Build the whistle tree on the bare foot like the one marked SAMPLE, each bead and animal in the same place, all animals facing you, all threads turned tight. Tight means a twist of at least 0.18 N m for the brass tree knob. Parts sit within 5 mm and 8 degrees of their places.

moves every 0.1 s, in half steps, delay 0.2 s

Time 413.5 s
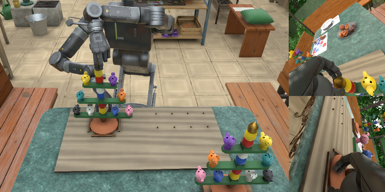C539 R450741512479586454589498455040t514519624i523574625m506575625r490540566l479539560e379712590 L455656493500600500468500595026t515474625i524433626m506433626r490460566l479461559e518624550

Lt501480494m499509497r500500497l501500498
Li498510498l500500498
L503500493r500500497l500500498
L505500492m500509497r500500497l500500498
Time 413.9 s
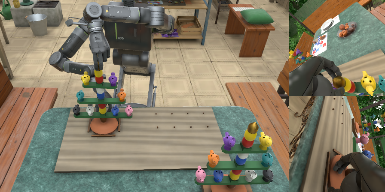C539 R450741512479586454589498455040t514519624i523574625m506575625r490540566l479539560e379712590 L455656493500600500469500595024t515472624i524433625m506433625r490460562l479461556e517624550

Li499509497l500499498
Lr500499497l500499498
hold
Rm501511504
L503500493500504500500r499499498l500499499
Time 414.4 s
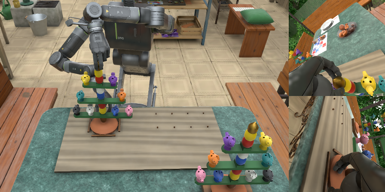C539 R450741512479586454589498454040t514519624i523574625m506575626r490540566l479539560e379712590 L455656493500600500469500595024t515472624i524434625m506433625r490460559l479460553e517625550

Rm501511503 L503500493500522500500
L504500495501546502500
Rm501510503 L506500494501576502500
L503500493500594500500m500508497r500499499l500499499
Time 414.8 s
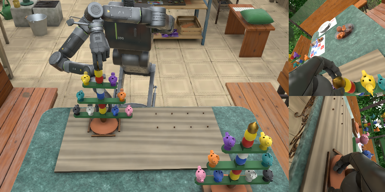C539 R450740512479586454589498455040t514519624i523574625m506575626r490540566l479539560e379712590 L455656493500600500479500598024t515472624i524434625m506433625r490458556l478459552e519625550

L503500493500604500500e572530479
L503500493501606502500
L503500493501608502500
L501500494501606502500
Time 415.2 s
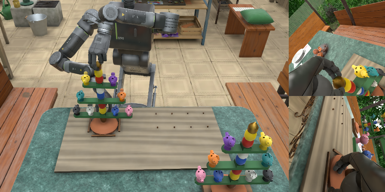C539 R450741512478586454589498454040t514519624i523574625m506574626r490540566l479539560e379712590 L455656493501600501534499594024t516472624i524434625m506434625r490458556l478458551e533629545

L501500494501606502500
L502500496499600503500
L502500496499580503500
L501500497501550502500t500487496i499506498m500505498
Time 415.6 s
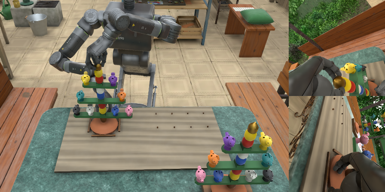C539 R451740512478586454589498454040t514519624i523574625m506574625r490540566l479539560e379712590 L455656492501600501593499537024t516472624i524434625m506434625r490457556l478458551e535638541

L501500497500506500500t500497500i500502500m500501500
Rm500511503 L502500496500466500500t500501500i500499500m500499500e538492500
L502500496500430500500t500501500i500498500m500499500
L503500498500406500500t501502500i500498500m500498500
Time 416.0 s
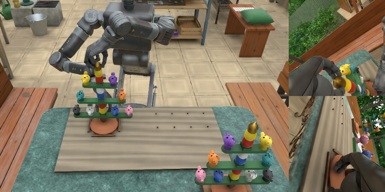C539 R450740512479586454589498455040t514519624i523574625m506574625r490540566l479539560e379712590 L455656492501600500599499516025t516473625i524433625m506433625r490457556l478458551e528640541

Rm501511503 L500500500500396500500t501502500i500498500m500497500
L499500498501392502500t500503500i500498500
Rm501512503 L497500499499390503500i499498500e476448522
L499500498500390500500t499502500i499500500m500499500r500500503l500502503
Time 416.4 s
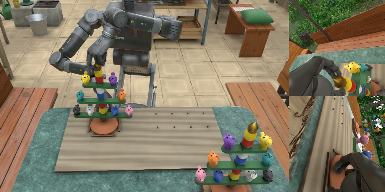C539 R451741512478586454589498455040t514519624i523574625m506574625r490540566l479539560e379712590 L456656492501600501569499573030t516475625i525430625m506431625r490457556l478458551e538635542

L501498497500390500500i499500500r500501503l500501503
L499498498500398500500t499496500i500503500m501502501r500502510l501503508
L500498500500424500500t499494500i500504500m501504500l501502507
L502500499500456500500t500497500i500504500
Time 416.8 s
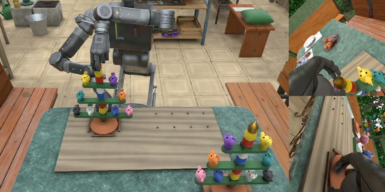C539 R450741512478586454589498454040t514519624i523574625m506575625r490540566l479539560e379712590 L456656492500600500498500600033t516478625i524429625m506429625r490458558l478459553e529626547

L503500498500498500500t501500500i500504500m500504500e498494504
L502502496500536500500t501495499i500501500m500501500e536496494
L502500496503572501500t502486497i499504499m500504499r500500498l500499498
L502500496503594501500t501478494i499507498m499507497r500500497l501500497
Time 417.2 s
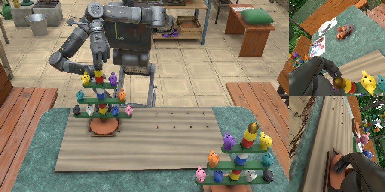C539 R450741512479586454589498455040t514519624i523574625m506575625r490540566l479539560e379712590 L455656492500600500477500597028t515476625i524433625m506434625r490460566l479461560e519625550

L502500496500604500500t501478493i499509497m499509496l501499497
Rm501510504 L502500496500606500500t500478493i499510497m500510496r500500497l501499497e560540479
L502500496501606502500m500509497r500500497
L502498496501606502500i498511497l500500498
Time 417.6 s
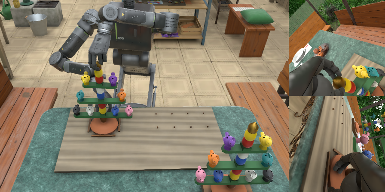C539 R450741512478586454589498454040t514519624i523574625m506575625r490540566l479539560e379712590 L455656493501600500541499591024t516473624i524433625m506435625r490460563l479461557e534629545

L502498496501606502500r500500497l500500498
L502498496501600502500
L502500496501582502500t499480494r500499497l500499498
L501500497499554503500t499486496i499508498m500506498
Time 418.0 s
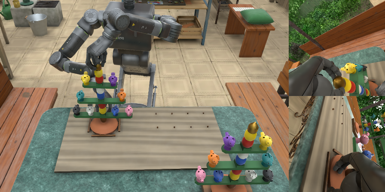C539 R451741512478586454589498454040t514519624i523574625m506574625r490540566l479539560e379712590 L455656492501600500588499547023t516472624i524433625m506435625r490460560l479460554e536638542

L502498496501510502500t500496499i500502499m500502499r500500501l500500501
L502498496500468500500t500501500i500499500m500499500e531492500
L503498498500430500500t500501500i500498500m500498500
L502500499500408500500t500501500i500498500m500498500
